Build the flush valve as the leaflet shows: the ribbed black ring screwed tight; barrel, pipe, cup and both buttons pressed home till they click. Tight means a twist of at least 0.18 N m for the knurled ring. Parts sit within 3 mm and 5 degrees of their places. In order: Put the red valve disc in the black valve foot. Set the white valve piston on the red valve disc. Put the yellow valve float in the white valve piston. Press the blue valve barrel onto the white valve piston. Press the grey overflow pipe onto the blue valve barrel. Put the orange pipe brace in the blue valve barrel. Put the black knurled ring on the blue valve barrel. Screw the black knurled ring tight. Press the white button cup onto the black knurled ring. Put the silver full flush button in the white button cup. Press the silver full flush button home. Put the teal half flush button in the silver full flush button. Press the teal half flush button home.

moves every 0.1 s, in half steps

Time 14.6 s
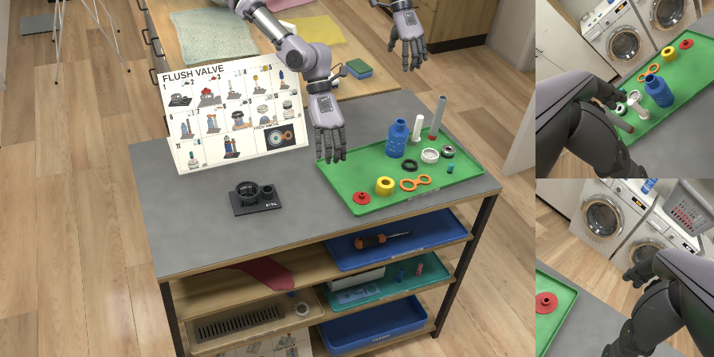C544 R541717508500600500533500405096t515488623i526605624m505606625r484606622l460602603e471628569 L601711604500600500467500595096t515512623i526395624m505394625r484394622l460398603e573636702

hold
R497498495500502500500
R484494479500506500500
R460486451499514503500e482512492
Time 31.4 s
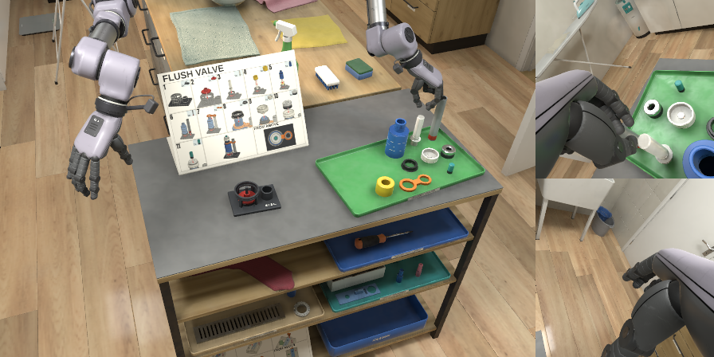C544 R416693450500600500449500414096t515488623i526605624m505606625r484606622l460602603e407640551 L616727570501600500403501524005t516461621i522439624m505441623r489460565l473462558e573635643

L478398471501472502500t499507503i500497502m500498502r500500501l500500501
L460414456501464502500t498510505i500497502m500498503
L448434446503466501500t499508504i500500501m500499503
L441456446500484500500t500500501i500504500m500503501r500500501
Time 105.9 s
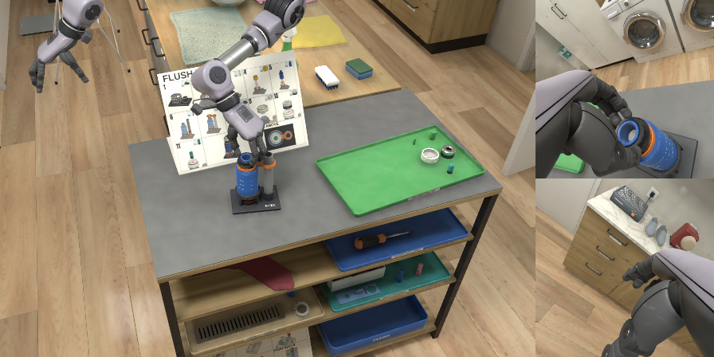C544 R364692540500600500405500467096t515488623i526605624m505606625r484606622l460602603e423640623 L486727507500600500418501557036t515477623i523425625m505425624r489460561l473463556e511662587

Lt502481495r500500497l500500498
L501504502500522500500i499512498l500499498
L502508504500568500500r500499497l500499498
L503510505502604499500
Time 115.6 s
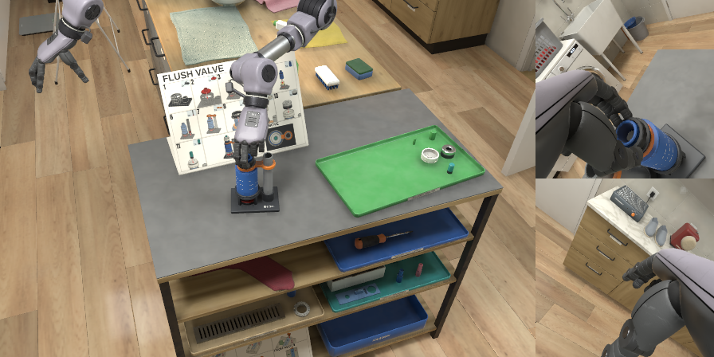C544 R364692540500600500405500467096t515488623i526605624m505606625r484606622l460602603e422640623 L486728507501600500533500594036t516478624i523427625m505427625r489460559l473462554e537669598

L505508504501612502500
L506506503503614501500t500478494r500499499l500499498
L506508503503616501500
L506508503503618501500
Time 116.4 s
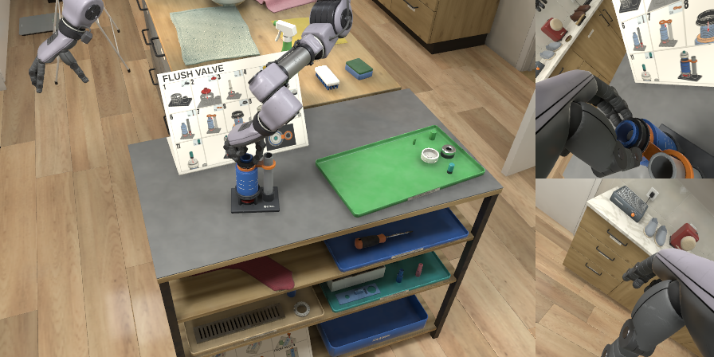C544 R364692540500600500405500467096t515488623i526605624m505606625r484606622l460602603e423640623 L486729507500600499589499453036t515478624i523427625m505428625r488457556l472460551e539659563

L504506500502606499500t501487498i500507499m500507499
L503504501502576499500t500494499i500503499m500503499
L503500501503532496500t499500500i500501500m500501500
L503498501501504497500t499500500i500499500m500500499
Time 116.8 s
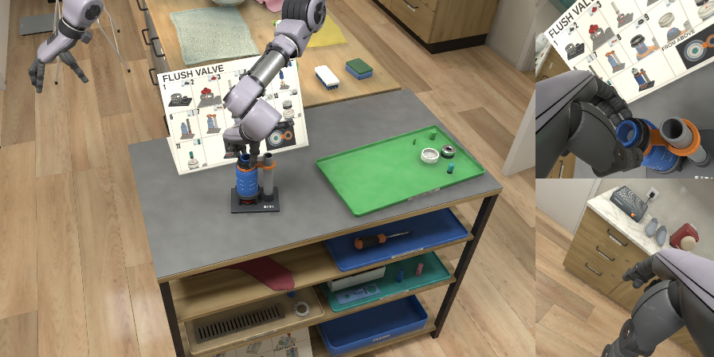C544 R364692540500600500405500467096t515488623i526605624m505606625r484606622l460602603e423640623 L486729507499600499552500415038t515480624i523426625m505427625r488457556l472460551e522649552

L503496501501490497500t499500500m500499500
L504494498501460497500t500500499i500499500
L504490498500424500500t501501500i500498500m500499500
L503492501498402501500t501504500i500496500m500496500
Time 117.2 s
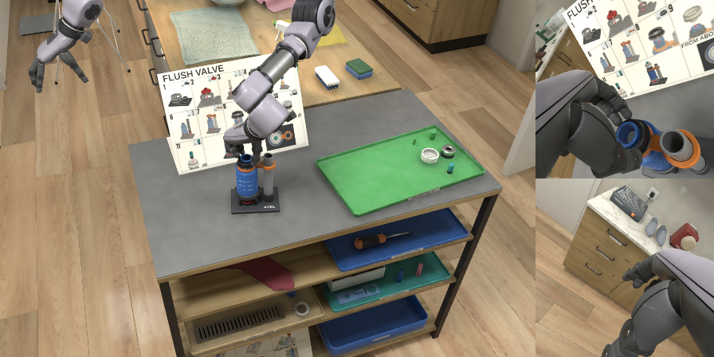C544 R364692540500600500405500467096t515488623i526605624m505606625r484606622l460602603e422640623 L487727506501600499575499434041t514481624i523425625m505425625r488457556l472460551e532655558

L502496504498392501500i500497500
L500498504499388503500t500502500i500499500
L500500504500388504500t500501500r500502504l500502504
L499500503499386503500t500501500r500501505l500501504
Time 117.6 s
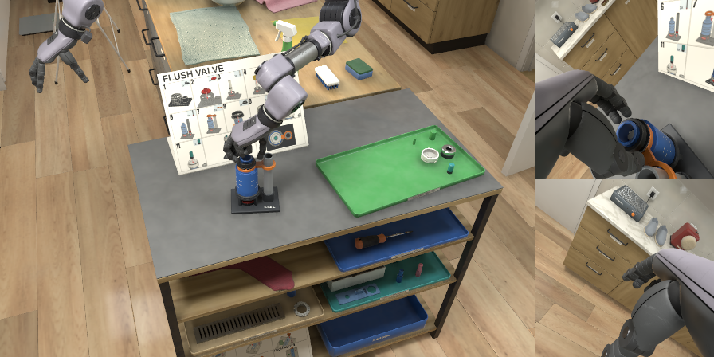C544 R364692540500600500405500467096t515488623i526605624m505606625r484606622l460602603e422640623 L487727507501600500600499509047t515484624i523422625m505421625r488458556l472460551e549664576

L499500503498386501500r500501506l500501505
L496500502496388502500i500499500r500501506l500501505
L496500502496388502500
L496500502497388499500r500501503
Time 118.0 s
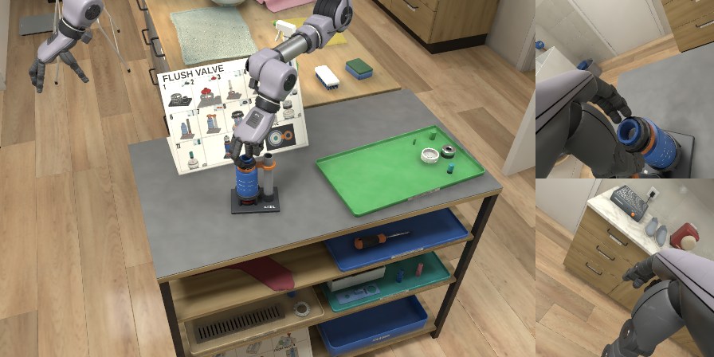C544 R364692540500600500405500467096t515488623i526605624m505606625r484606622l460602603e422640623 L487727507500600501559499581048t515485624i523422625m505421625r489460564l473462558e544669595

L496500500497388499500l500500501
L494500501497386499500
L496500500499384498500
L495502498498386496500t500499500r500500501l500500501
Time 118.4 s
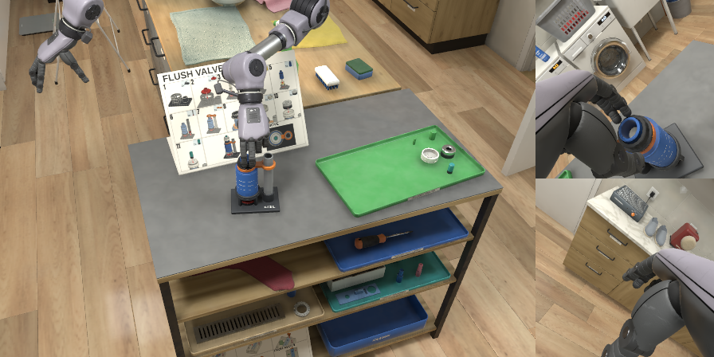C544 R364692540500600500405500467096t515488623i526605624m505606625r484606622l460602603e423640623 L487727508499600501479499598048t515485624i523421625m505421625r489460565l473462559e527668599

L496506497498388496500t501494500i500503500m500503500r500500501
L496508500498412496500t501491499i500504500m500504499r500499498l500500498
L497504499499458498500t501491499i500505500m500504499r500500497
L501504502t500492499i500506500m500505499r500500497
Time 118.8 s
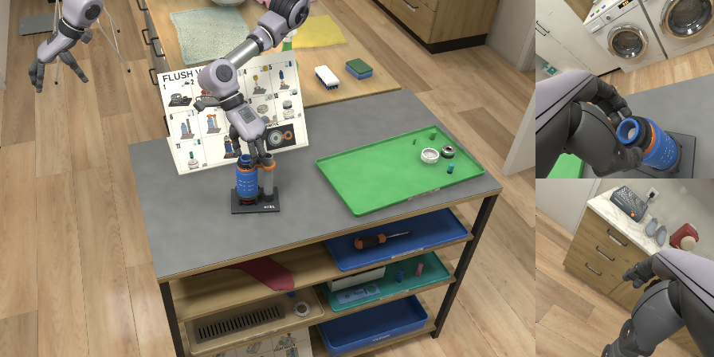C544 R364692540500600500405500467096t515488623i526605624m505606625r484606622l460602603e423640623 L486728507500600499427500569039t515478624i523423625m505424625r489459564l473462558e514664590

Lt500492499i499506499m500505499r500500497l500500498
Lt500491498i499507499m500505499l500500498
Lt501489498i499508499m500506499r500499498
Lt501488498r500499498l500499498
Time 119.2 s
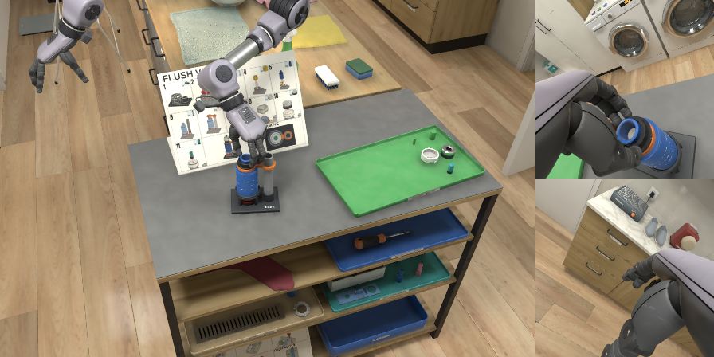C544 R364692540500600500405500467096t515488623i526605624m505606625r484606622l460602603e422640623 L486728507500600499427500568037t515477624i523424625m505426624r488459561l473462555e514664590

L501504502502524499500t501487498i499509499m500507499r500499498
L504508503502568499500t501486497l500499498
L504510503500600500500t501484496i499510498r500500498
L505510504500612500500
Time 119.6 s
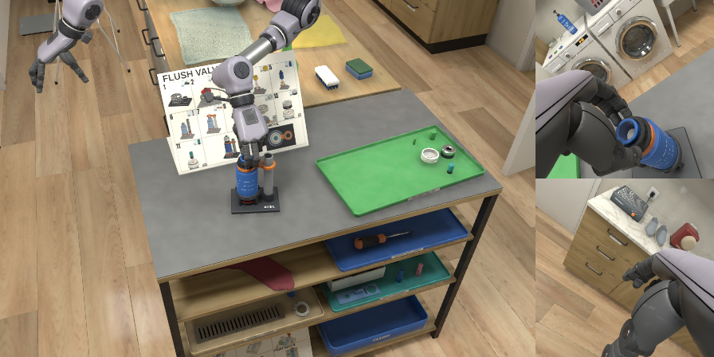C544 R364692540500600500405500467096t515488623i526605624m505606625r484606622l460602603e422640623 L486728507500600500472500596036t515477624i523425625m505426625r488458558l473461553e523667596

L506508503500612500500t502482495i499510498m500508498r500499499l500499499
L506508503500612500500
L505508502500612500500t502480495i499512498m500509498r500499499l500499499
L505508502501610502500
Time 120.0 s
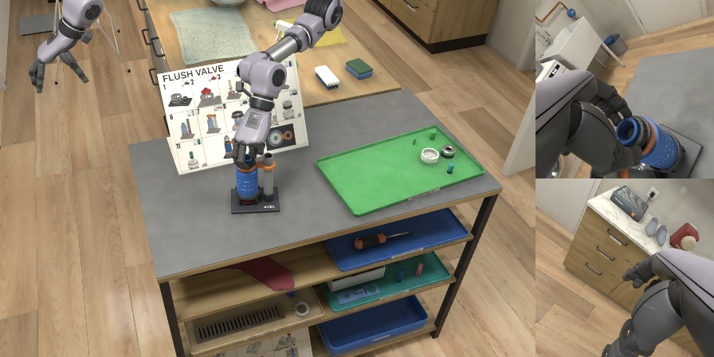C544 R364692540500600500405500467096t515488623i526605624m505606625r484606622l460602603e422640623 L487729507501600499552500585036t515477624i523425625m505426625r488457557l472460552e539669597

L505508502501610502500
L504508500502612499500
L503508501502612499500
L503508501503614501500
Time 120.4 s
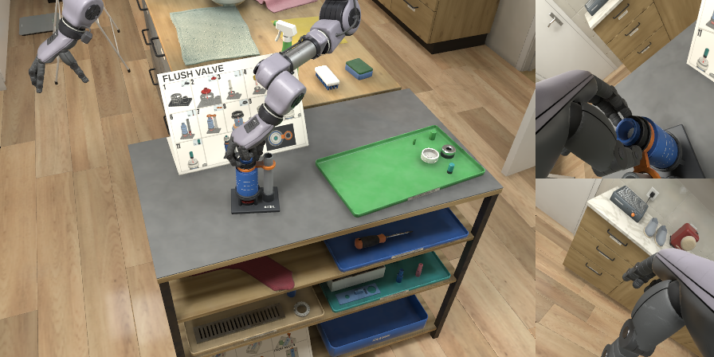C544 R364692540500600500405500467096t515488623i526605624m505606625r484606622l460602603e423640623 L487729506501600498598499519036t515477624i523425625m505426625r488457557l472460552e549666581

L503508501504614500500
L503508501504612498500
L503508501502612499500t502482496r500500499l500500499
L501508502502608499500t502483496i499511499m500508498
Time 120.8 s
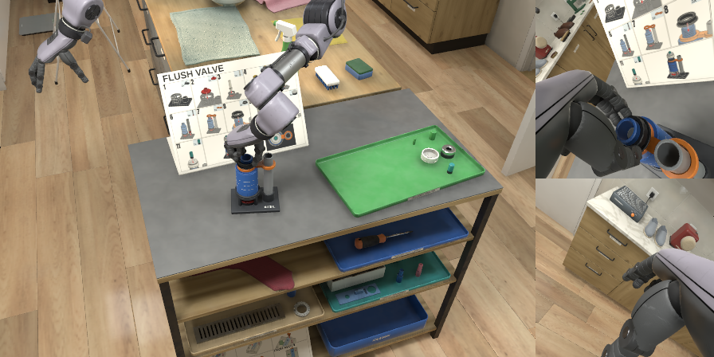C544 R364692540500600500405500467096t515488623i526605624m505606625r484606622l460602603e423640623 L487729505500600498581499441036t515477624i523425625m505426625r488457556l472460551e537658561

L501506502504590498500t501489498i499507499m500505499
L501502502504554498500t500497500i500502500m500501500r500500501l500500501
L501500502501516497500t499500500i500499500m500499500r500500501l500500501
L503500501499496498500t499500500
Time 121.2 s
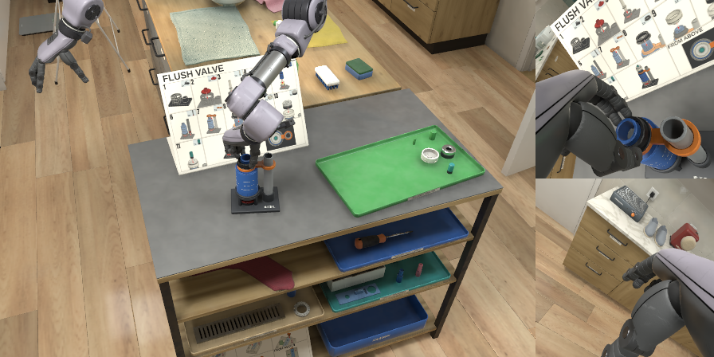C544 R364692540500600500405500467096t515488623i526605624m505606625r484606622l460602603e423640623 L486729505500600500558500419039t515479624i523424625m505425625r488457557l472460552e523649552

L502498499499478498500t500500499i500499500m500499500
L504494500499442498500t501500500i500499500m500499500
L503490501500412500500t501503500i500497500m500497500
L504492503501398502500i500497500
